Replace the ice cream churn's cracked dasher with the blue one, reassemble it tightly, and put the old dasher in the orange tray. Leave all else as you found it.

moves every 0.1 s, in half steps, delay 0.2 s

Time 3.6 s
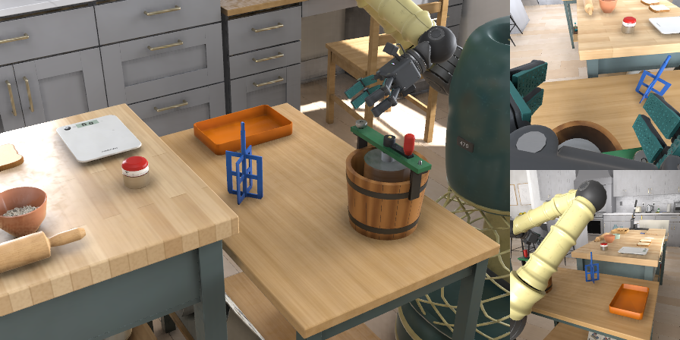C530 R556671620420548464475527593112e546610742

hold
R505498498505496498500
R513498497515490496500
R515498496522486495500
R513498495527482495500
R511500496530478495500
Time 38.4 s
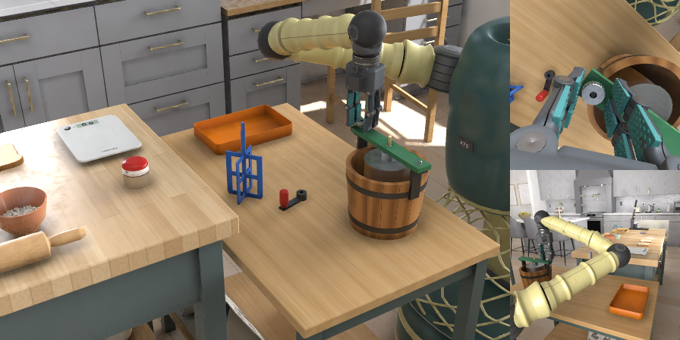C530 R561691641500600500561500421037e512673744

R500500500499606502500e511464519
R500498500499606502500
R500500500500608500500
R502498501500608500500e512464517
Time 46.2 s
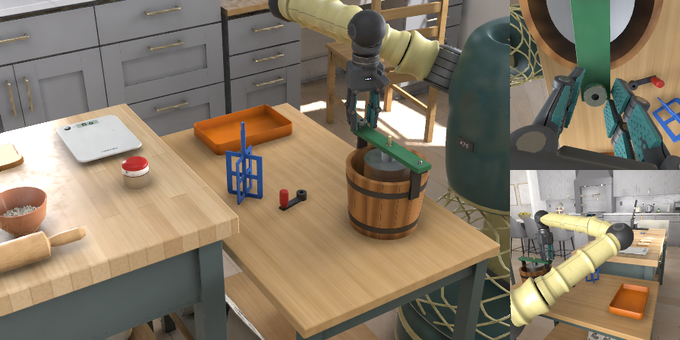C530 R561691641500600500401500513037e521648754

R500498500500608500500
R501498498499608502500e525456512
R502498501501608503500
R500500500502608501500
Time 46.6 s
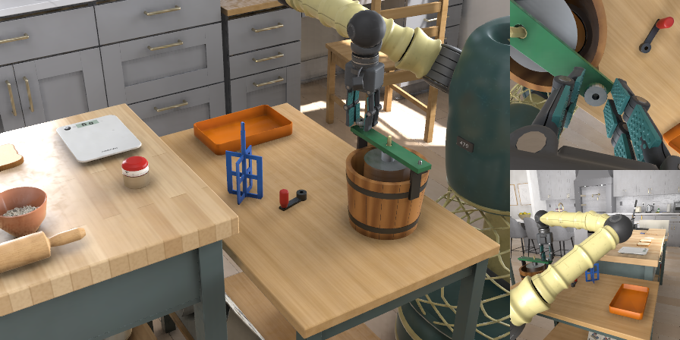C530 R561690641500600500442500582037e526638757

R501500498500608500500e529456510
R500498500500602500500
R500498500500566500500
R502498501499524502500
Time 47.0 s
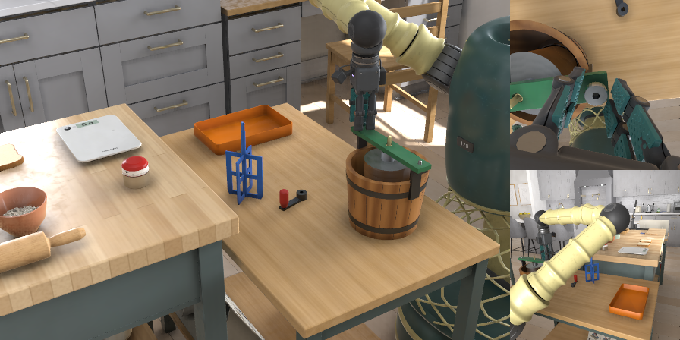C530 R561691641500600500519500598037e533628758

R500500500
R500500500500500500478
hold
hold
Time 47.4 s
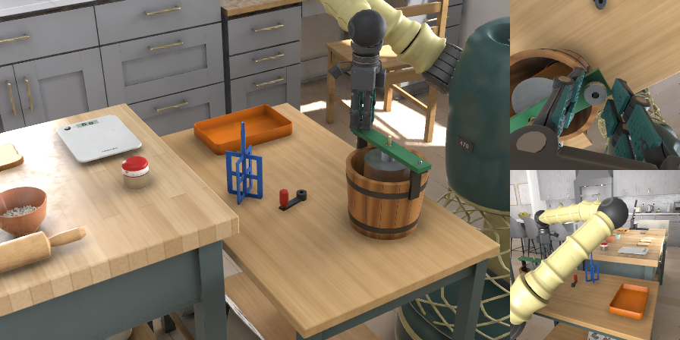C530 R561691642500600500530500595035e534626759

hold
hold
hold
R501500498500454500500e481526497
R501500498500408500500
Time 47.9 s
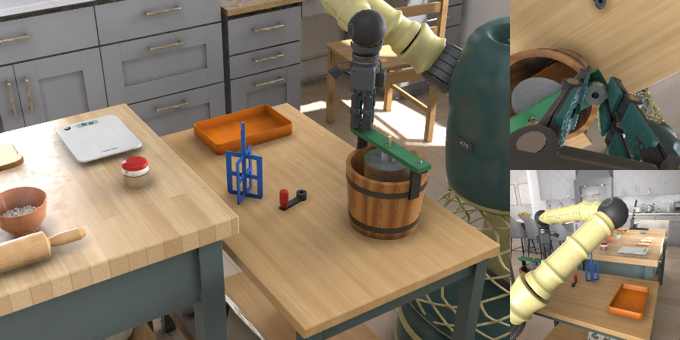C530 R561691642500600500530500596024e534626759

R499500497498392499500
R499500497498392499500e468550493
R501500498499392497500
R501500498499390497500e470552489
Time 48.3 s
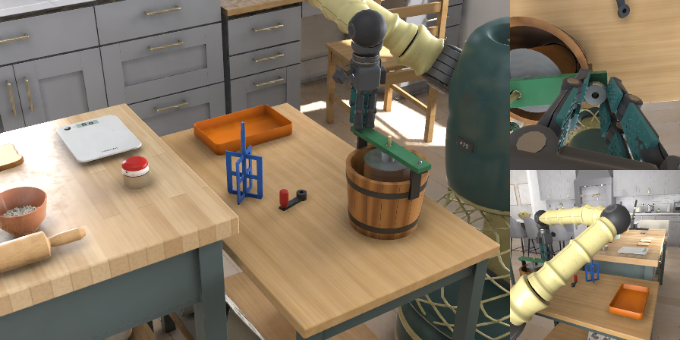C530 R561690642500600500467500594024e528636757

R502500496498392499500
R502500496499392497500
R502500496499392497500e476548486
R502500496499390497500
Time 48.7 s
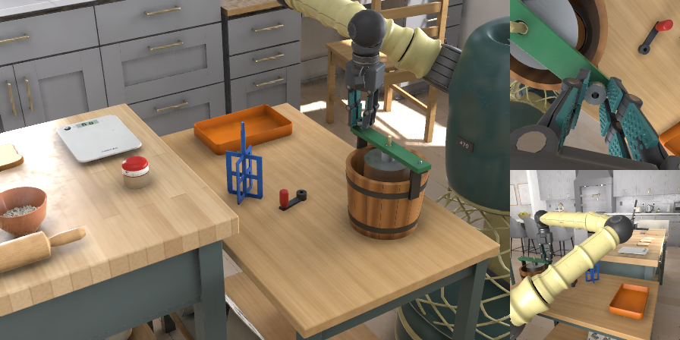C530 R561690642499600500408499540024e522645755

R502500496499390497500e478548485
R502498496499390497500
R504498497499390497500e481546484
R504498496499390497500
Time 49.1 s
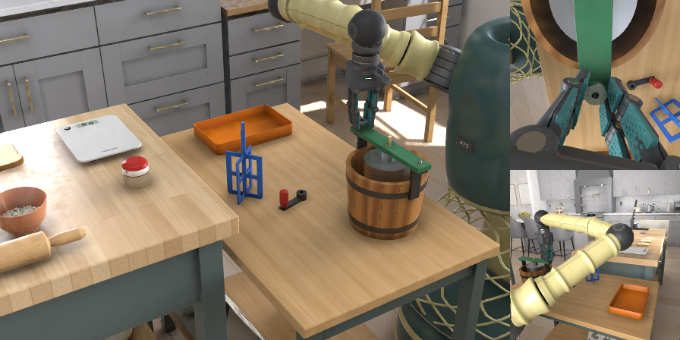C530 R561690642499600500413499451024e518655752

R504498496499390497500e485544481
R504498497499390497500
R504498497501390498500e486544479
R504498497501392498500
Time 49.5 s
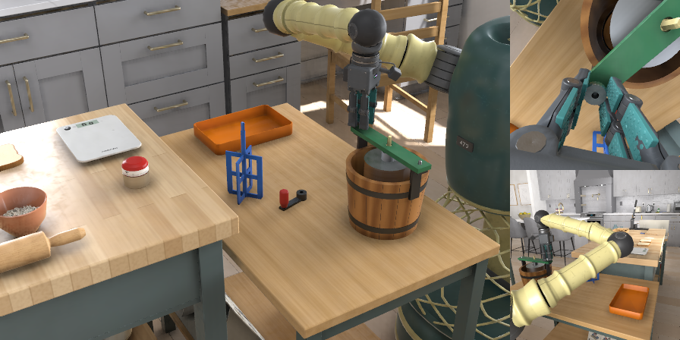C530 R561690642499600500477500403024e515664749

R502498496501392498500e487546478
R502498496501392498500
R502498496501390498500
R504496497501392498500e492538476
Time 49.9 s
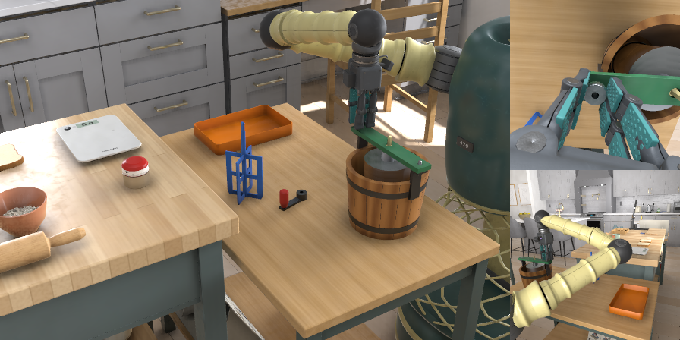C530 R561690642500600500547500412024e512673744

R503496499501390498500
R501494498499390497500e494544472
R503494499498394499500
R501498498500402500500
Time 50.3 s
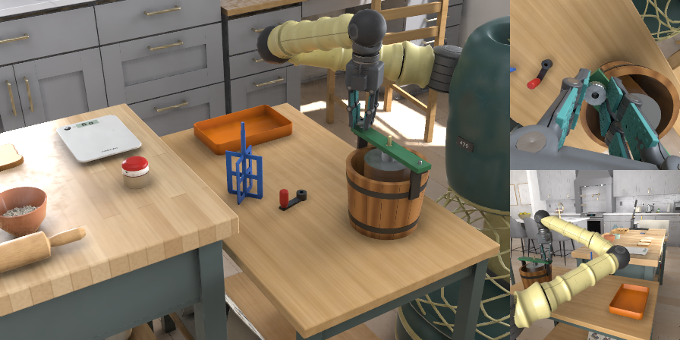C530 R561690642501600500599499485024e510682739

R501498498502436501500
hold
hold
hold
